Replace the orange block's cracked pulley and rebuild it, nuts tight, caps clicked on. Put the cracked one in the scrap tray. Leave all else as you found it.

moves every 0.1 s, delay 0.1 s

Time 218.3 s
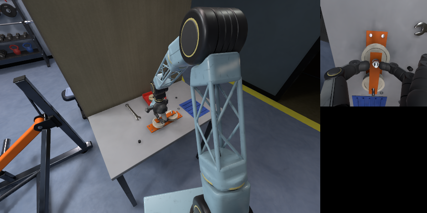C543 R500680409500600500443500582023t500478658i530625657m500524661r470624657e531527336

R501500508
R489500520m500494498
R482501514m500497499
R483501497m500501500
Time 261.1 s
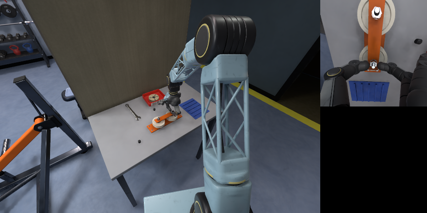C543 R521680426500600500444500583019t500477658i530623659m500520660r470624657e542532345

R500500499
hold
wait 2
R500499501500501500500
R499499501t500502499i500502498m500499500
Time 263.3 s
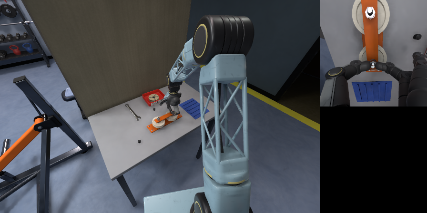C543 R521680427500600500457500590010t500481658i530609669m500514660r470611668e540532345

R501501500500542500500i500492505r500494503
R501501500500542500500i500493504r500495503
R501500500500542500500r500498501
R500501500500542500500i500497501r500496502
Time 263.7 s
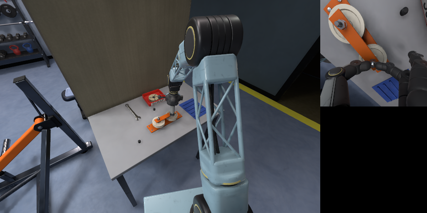C543 R522680427500600500514500599010t500481658i530601674m500514660r470603673e534532344

R500501500500542499500i500497501
R500501499500542499500
R500501500500542500500i500496501r500497501
R501501499500542500500
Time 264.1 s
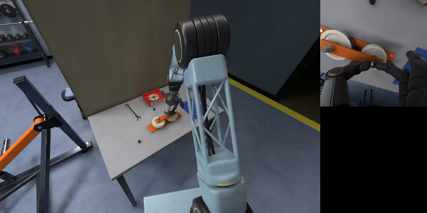C543 R522680426500600500567500574011t500480658i530597675m500515661r470600674e527532342

R501501500501542499500i500498501m500490495r500497501
R500501500501542499500r500496501
R500501500500539500500t500505498m500493497r500498501
R500501500500525500500t500502499m500497499r500501500
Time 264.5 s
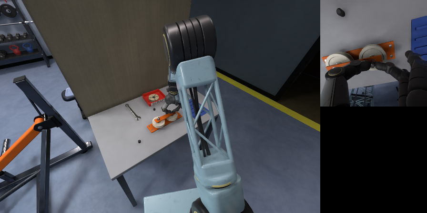C543 R522680426500600500597500524011t500480658i530595676m500515660r470595676e519533341

R500501500500510500500t500500499m500499500r500503499
hold
Rt500499500m500500499
Rt500499500m500501500
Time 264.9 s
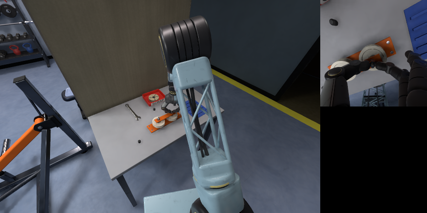C543 R522680426500600500600500509012t500479658i530595676m500515660r470598675e517534341

Rt500497500i500502499m500504500r500502499
Rt500495500m500506500
Rt500496500
Rt500499500i500515492r500513493
Rt500501500i500519489r500516490
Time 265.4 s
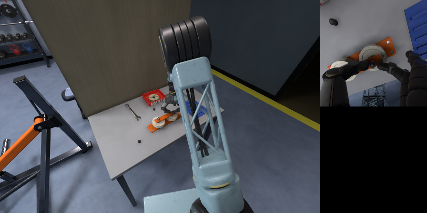C543 R522680426500600500600500509021t500476658i530596676m500519660r470599674e516534341

Rt500502500i500522486r500516489
Ri500516489r500513490
Ri500510492r500511492
Ri500505495r500508494
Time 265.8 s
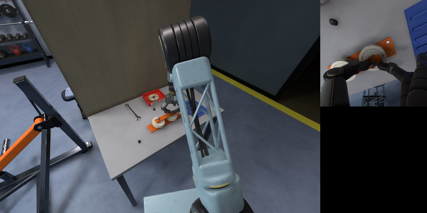C543 R522680426500600500600500509021t500477658i530621660m500521660r470618662e517534341

R500498500i500503497
R500489500i500503497
R499479500t500498500i500503497m500502500
R492468502500499500500t500496500i500503497m500504500
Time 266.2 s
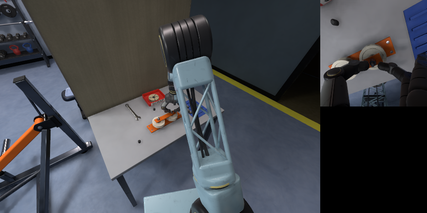C543 R522678426500600500600500509020t500477658i530620661m500521660r470625657e517533340

R482465505500497500500i500503497
R464479511500492500500i500503497
R449497515500489500500i500503497
R439510517499488500500i500503497
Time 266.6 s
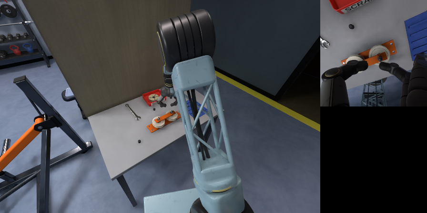C543 R512667429500600500599500516028t500474658i530617663m500524660r470625657e515530335

R437513517500487500500
R439513517500487500500
R439514517501487500500
R439514517501488500500i500506495
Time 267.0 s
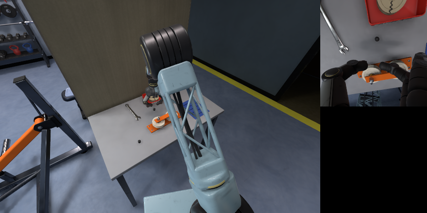C543 R489671435500600499595500532028t500473658i530616665m500525660r470625657e505538341

R439513516500488501500
R439513517500488501500
R439514517500487501500i500505496
R439514517501487501500i500505496
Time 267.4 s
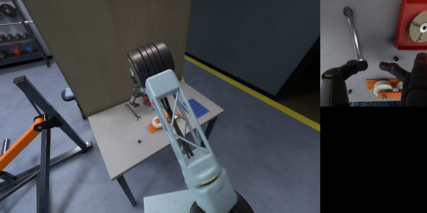C543 R461678442501600499587500550028t500473658i530618663m500525660r470625657e495550347

R443515516501488501500i500505496
R461519511501492501500i500504496
R479521506501496501500
R493514502
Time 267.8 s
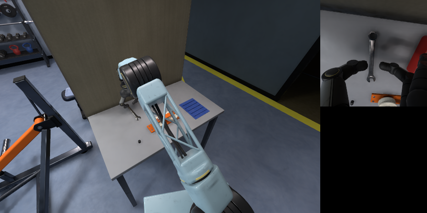C543 R441685447501600499579500562028t500473658i530623659m500525660r470625657e485564353

hold
hold
hold
R501500500500500500500
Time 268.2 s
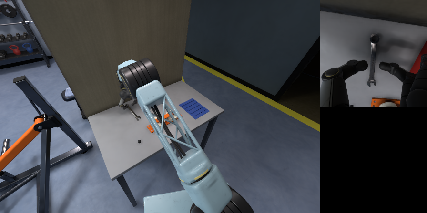C543 R440687448500600500578500562028t500473658i530624657m500525660r470625657e484566354

hold
hold
R504506495
R508512489
R511516485
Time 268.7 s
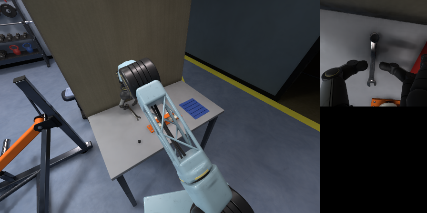C543 R441689447500600500578500562028t500473658i530624657m500525660r470625657e484566354

R511516486
R508516490
R504514495
R501509499
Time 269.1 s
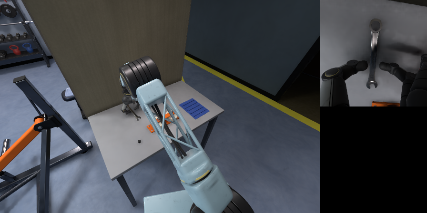C543 R445695442500600500578500562028t500473658i530624657m500525660r470625657e485564353

hold
hold
Rt500502500m500498500
Rt500505500m500495500
hold
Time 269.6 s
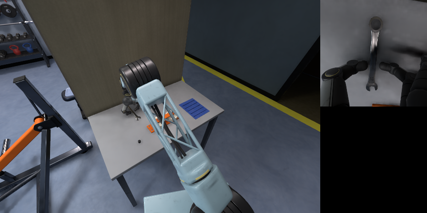C543 R445697442500600500578500562027t500474658i530624657m500524660r470625657e484565354

Rt500504500m500495500
Rt500503500m500495500
Rt500503500m500495500
Rt500503500m500495500
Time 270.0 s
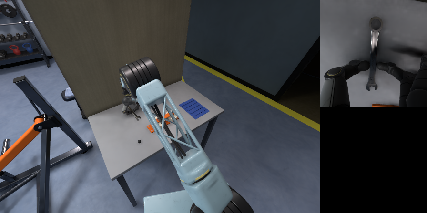C543 R445697442500600500578500562016t500478658i530624657m500518660r470625657e484565354

Rt500504500m500495500
Rt500500499m500499499
Rt500501499i500497503m500497498r500498501
Rt500502498i500493506m500495497r500494505
Rt500503498i500493506r500492506
